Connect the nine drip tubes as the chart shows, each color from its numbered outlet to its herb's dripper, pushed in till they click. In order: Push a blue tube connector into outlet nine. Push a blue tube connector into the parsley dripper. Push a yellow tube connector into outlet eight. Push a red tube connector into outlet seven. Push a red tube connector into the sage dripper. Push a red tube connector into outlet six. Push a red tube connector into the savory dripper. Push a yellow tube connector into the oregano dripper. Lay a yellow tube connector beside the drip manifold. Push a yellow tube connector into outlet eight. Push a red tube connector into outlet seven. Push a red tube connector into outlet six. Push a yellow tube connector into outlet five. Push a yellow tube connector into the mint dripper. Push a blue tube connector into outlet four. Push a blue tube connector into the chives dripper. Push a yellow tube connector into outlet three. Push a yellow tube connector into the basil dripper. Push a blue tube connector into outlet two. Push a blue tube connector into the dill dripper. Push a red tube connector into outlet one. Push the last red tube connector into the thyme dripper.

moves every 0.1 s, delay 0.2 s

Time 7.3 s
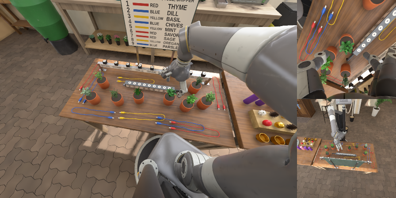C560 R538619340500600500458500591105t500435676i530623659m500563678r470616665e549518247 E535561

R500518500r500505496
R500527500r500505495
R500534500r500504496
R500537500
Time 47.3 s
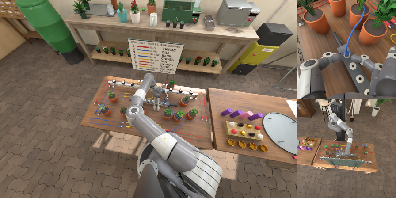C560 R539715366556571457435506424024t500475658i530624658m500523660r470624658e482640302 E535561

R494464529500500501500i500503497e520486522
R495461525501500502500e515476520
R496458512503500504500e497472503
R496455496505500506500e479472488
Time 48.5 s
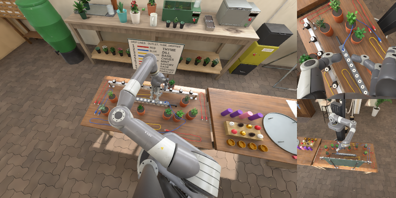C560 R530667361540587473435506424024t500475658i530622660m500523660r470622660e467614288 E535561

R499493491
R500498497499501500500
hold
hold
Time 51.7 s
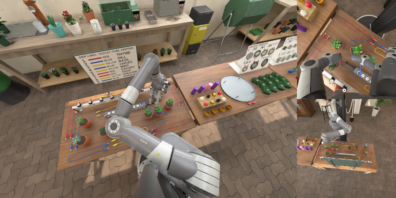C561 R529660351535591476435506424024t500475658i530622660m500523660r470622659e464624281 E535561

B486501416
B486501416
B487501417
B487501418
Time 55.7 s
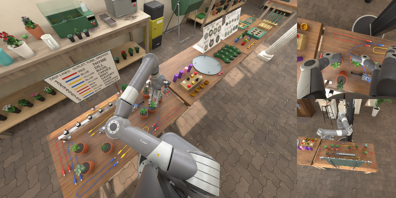C561 R528660351536590477436506424024t500475658i530622660m500523660r470622659e464624281 E535561

B487499586
B487499584
B487499581
B487499578
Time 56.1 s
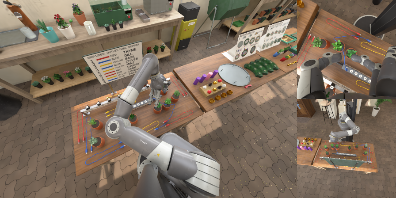C560 R528660351536590477436506424024t500475658i530622660m500523660r470622659e462624278 E535561

B488499575
B489499571
B490499567
B490499561
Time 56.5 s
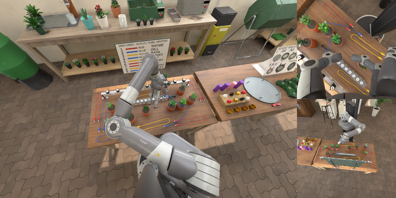C560 R528660351536590477436506424024t500475658i530622660m500523660r470622659e464624281 E535561

B491500556
B492500550
B493500544
R501500500 B494500537
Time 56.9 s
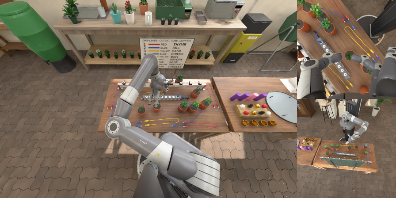C560 R528660351536590477436506424024t500475658i530622660m500523660r470622659e464624281 E535561

B495500530
R502500500 B496500524
B497500517
R501500500500501500500 B498500509
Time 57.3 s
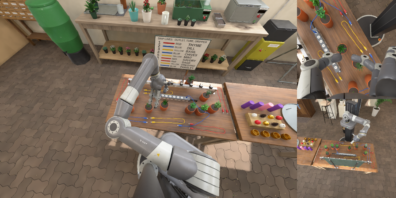C560 R528660351536590477436506424024t500475658i530622660m500523660r470622659e464624281 E535561

hold
R501500501
hold
hold
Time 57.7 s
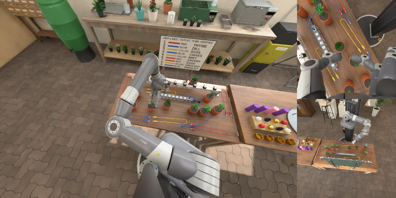C561 R529660351536590476435506424024t500475658i530622660m500523660r470622659e464624281 E535561

B500500500
hold
R501500500
R502500499
R503500499499500500500
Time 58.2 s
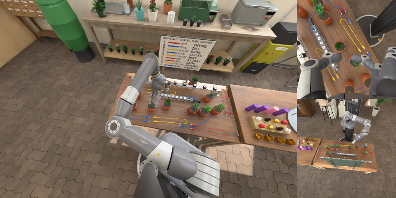C560 R529660351535590476435506424024t500475658i530622660m500523660r470622659e464624281 E535561

R504500498498499501500
R505500498498499501500
R507500498498500501500
R508500498498500501500e501493503
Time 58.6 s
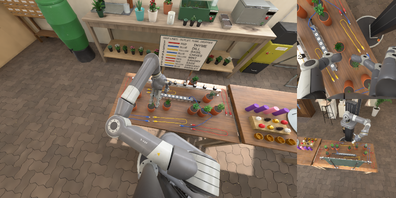C561 R530660350535590475436503424024t500475658i530622660m500523660r470622659e464623282 E535561

R508501497497499501500e501491503
R508501496497498501500e501491503
R510500496497498501500e502493504
R511501495496499501500e502492504
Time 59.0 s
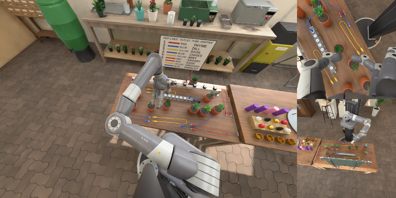C560 R533661349534590472436500423024t500475658i530622660m500523660r470622659e465620284 E535561

R511501495496498502500e503488506
R511502495496498502500e503488505
R512501494495498502500e503487505
R513501493495497502500e504487506
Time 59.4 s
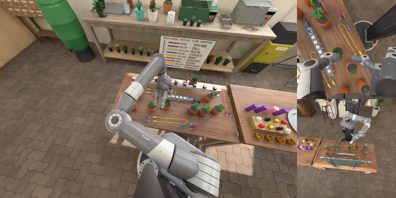C561 R538661347532589468439494421024t500475658i530622660m500523660r470622659e466616286 E535561

R514502493495497503500e505486507
R513503493495497503500e506486508
R513502492494496504500e505485506
R513502491494495504500e507484508
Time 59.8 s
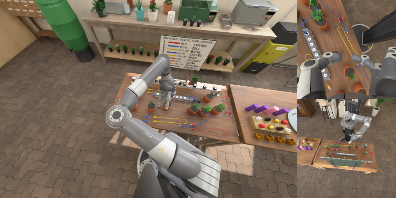C560 R544662344530587462442485420024t500475658i530622660m500523660r470622659e467610288 E535561

R514503491494495504500e507483507
R513503491494495504500e507482506
R512504491494494505500e508483507
R513504491494494505500e509481507
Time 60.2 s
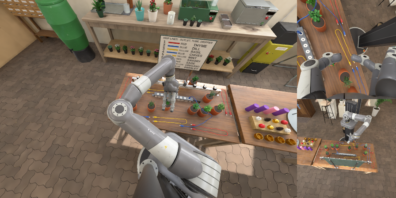C560 R549663340527585456450474418024t500475658i530622660m500523660r470622659e470603292 E535561

R513504490494493506500e510480507
R511504490494492506500e511478506
R510504490494492507500e511478505
R510504491494491507500e512480506
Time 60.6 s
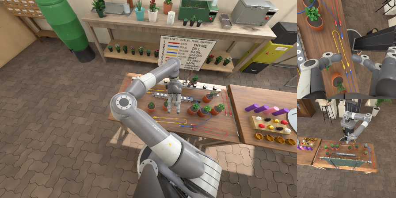C561 R555665336525583451461462416024t500475658i530622660m500523660r470622659e474595295 E535561

R510504491494491507500e513478505
R508504491495490508500e514477504
R507505492495489509500e515476504
R506505493495488509500e516476503
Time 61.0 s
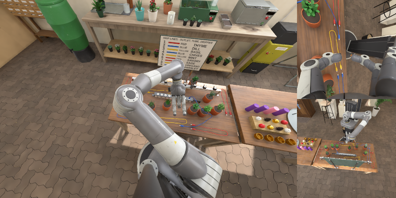C561 R559667332522581446478450416024t500475658i530622660m500523660r470622659e480585297 E535561

R506505494496488509500e516476502
R504505494497487509500e517476501
R503504495497486510500e518475500
R502504497498485510500e519475499
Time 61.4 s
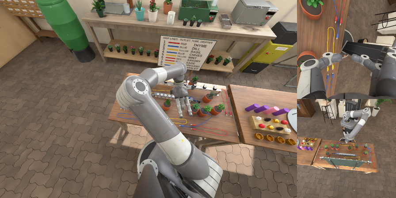C561 R562670328521581445504443418024t500475658i530622660m500523660r470622659e489571299 E535561

R501503499499485510500e520475498
R499503500499484510500e521475496
R498503502500483511500e522475495
R497502504501483511500e522475494
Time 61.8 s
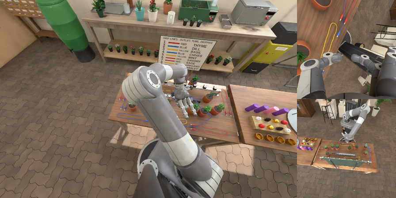C560 R562671328521582447529443423024t500475658i530622660m500523660r470622659e495563299 E535561

R495500506502482510500e522475492
R494499508503481510500e523475490
R492498509504480510500e524475489
R491497512505480510500e524475487
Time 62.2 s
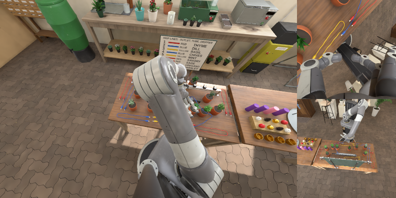C560 R560672330521586454558451435024t500475658i530622660m500523660r470622659e505552296 E535561

R489495514506479510500e524477486
R487492516507479510500e524477483
R486489518508478509500e525477481
R484487520509478508500e525478480
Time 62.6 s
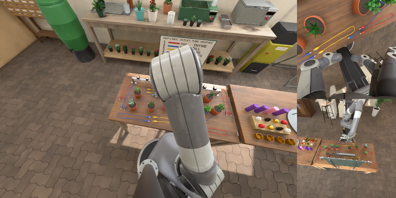C561 R556671336520592467582466454024t500475658i530622660m500523660r470622659e516542291 E535561

R482484521511478508500e524480478
R480481523512478508500e524480475
R477478524514477507500e525482475
R472475526515477508500e525483473
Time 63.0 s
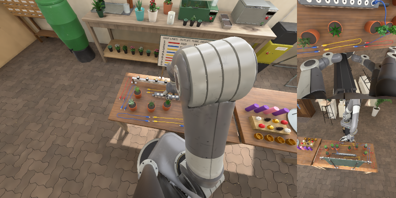C560 R547663347515598490598483486024t500475658i530622660m500523660r470622659e529530280 E535561

R467475525516480510500e523486475
R465480522515487512500e520489481
R467488518512495514500e516494491
R471498515508502515500e513498499
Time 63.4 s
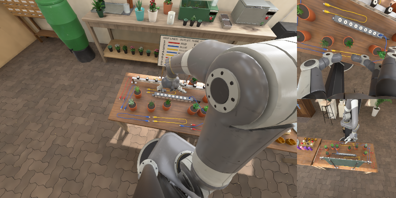C560 R533653359501599516599497513024t500475658i530622660m500523660r470622659e538524270 E535561

R477505512505508515500e510502506
R482508510503511515500e509503510
R486509510502513515500
R490509511501514515500
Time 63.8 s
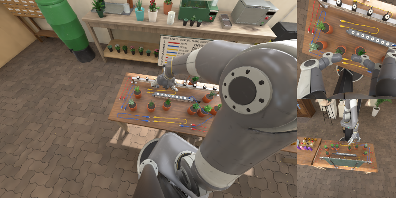C561 R522653364484596524599514507024t500475658i530622660m500523660r470622659e542524271 E535561

R493509512500515515500
R495509513500516514500
R497509514500516513500
R500508514500517513500e517506513
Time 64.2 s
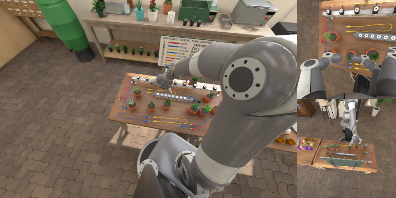C560 R518657369470591530593535487024t500475658i530622660m500523660r470622659e545526276 E535561

R503507514500518512500e519506512
R507507514499518512500
R508507513499518511500
R510507513499518511500
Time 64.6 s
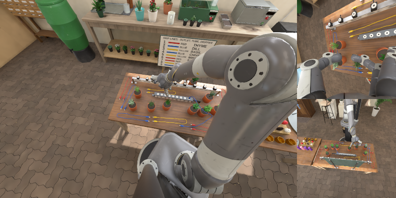C560 R517660376463585539579550465024t500475658i530622660m500523660r470622659e551529281 E535561

R512507512499519510500
R514506511498519510500e520507507
R515506510497518509500e521507506
R516506509497518509500e521507506
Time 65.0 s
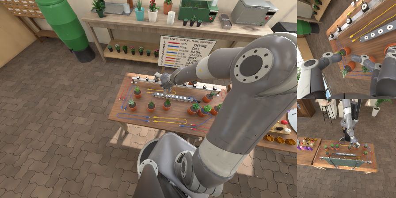C560 R522663382463580547558560444024t500475658i530622660m500523660r470622659e558532286 E535561

R516507506496518509500e521507505
R515508504496518508500e521507504
R513509501495517507500e521508504
R507511497493515507500e522509504
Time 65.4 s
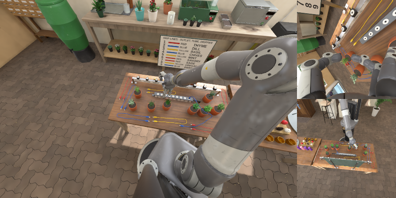C560 R529666385466578553531562428024t500475658i530622660m500523660r470622659e567535288 E535561

R498512492492511505500e522510504
R486511487492505502500e520511504
R475507484493498500500e517510505
R467503482495492498500e515510506
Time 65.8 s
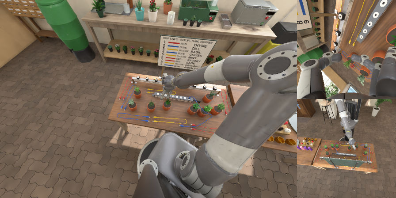C560 R529671382469581549511555417024t500475658i530622660m500523660r470622659e579540291 E535561

R464500481497489496500e513510506
R464496482499487494500e512511506
R465492484500486494500e512511507
R469489486501487494500e512511506
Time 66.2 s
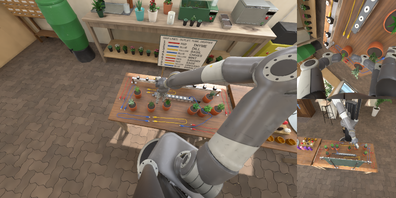C560 R516672375468585541523549416024t500475658i530622660m500523660r470622659e583542292 E535561

R476486488502489494500e513510504
R485485489502491494500e516510502
R498485490501495494500e519510498
R513487492499500495500e523510493
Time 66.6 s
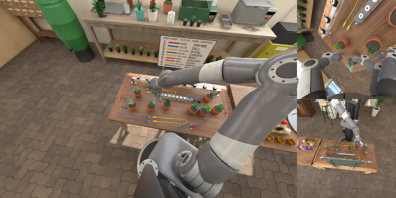C561 R504666369469587537543548424024t500475658i530622660m500523660r470622659e588547294 E535561

R525491492497504496500e525508490
R532495492495507497500e523506488
R535499492494509498500e521505486
R536501491494510498500e520504484
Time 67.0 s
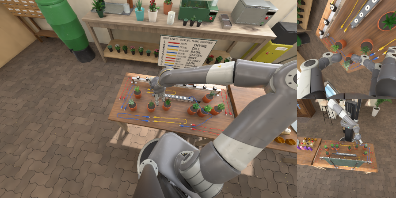C560 R511661365476590536546543422024t500475658i530622660m500523660r470622659e597550292 E535561

R536501489493511499500e519504484
R535502488493511499500e517503484
R533502487493510499500e515502484
R531502486493509499500e514502483
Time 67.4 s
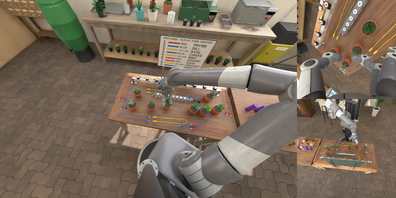C560 R527661360483594530533534412024t500475658i530622660m500523660r470622659e606552285 E535561

R530501485493509499500e513502483
R528501485494509500500e512502483
R526501485494508500500e512501484
R524500484494508500500e510502485
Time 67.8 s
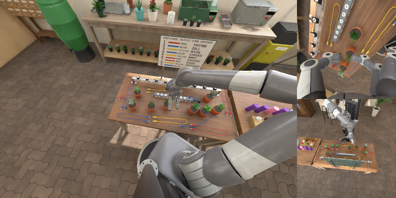C560 R541662354488597523521525405024t500475658i530622660m500523660r470622659e613553277 E535561

R523500484494508500500e509502484
R521500484494507500500e508502485
R519499484494506500500e508501486
R518499485495506500500e507501486
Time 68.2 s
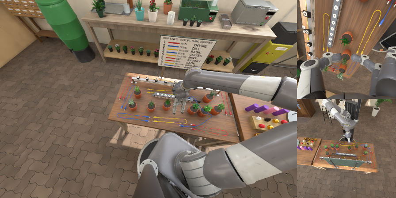C560 R552662346490598515508516402024t500475658i530622660m500523660r470622659e619554267 E535561

R517499485495506500500e506502486
R515499485495506500500e506502487
R514498486496505500500e505501487
R513499487496504500500e504501488
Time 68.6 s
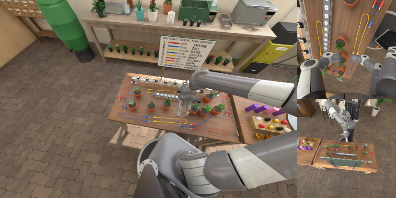C560 R559661340490599510500510400024t500475658i530622660m500523660r470622659e622555262 E535561

R511499487496504501500e503501489
R510498488496504501500e504501489
R510498488496504500500e503501490
R509499489497504500500e502501491
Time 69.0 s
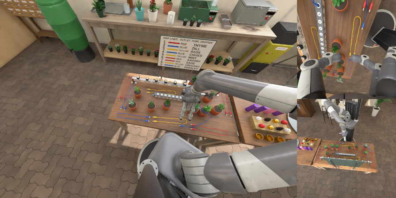C560 R565661334490599505493504400024t500475658i530622660m500523660r470622659e624555256 E535561

R508499490497503501500e503501491
R507499491497503501500e502501492
R506499492497503500500e501500494
R504498492498502500500e501501494
